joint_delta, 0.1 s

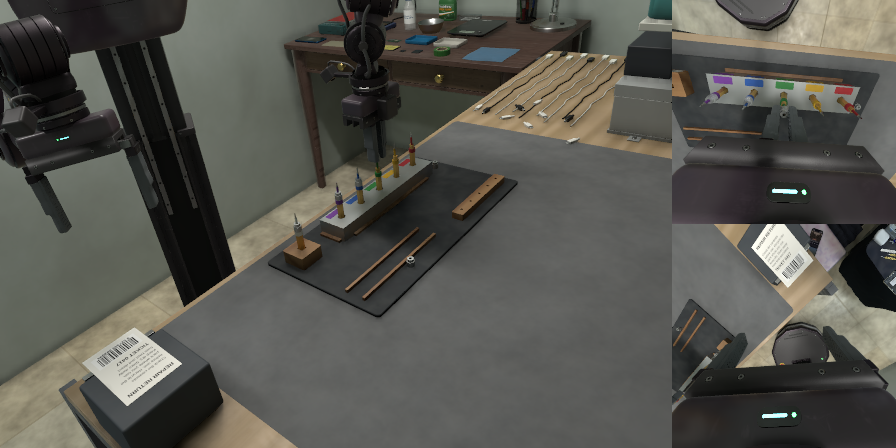R joints 10 -4 -24 113 2 -113 32, 460 -53 220, 16 7 -99, -16 -98 -10, 110. L joints 32 93 -66 121 -59 -15 145, 288 392 111, 0 0 -100, -51 86 0, 11. Torso joints 837. Base. Camera 1133 91 539, -82 20 -54, 31 94 -13

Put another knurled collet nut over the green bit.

R500500500499500500500500 L502480505477478512497489 B500500500
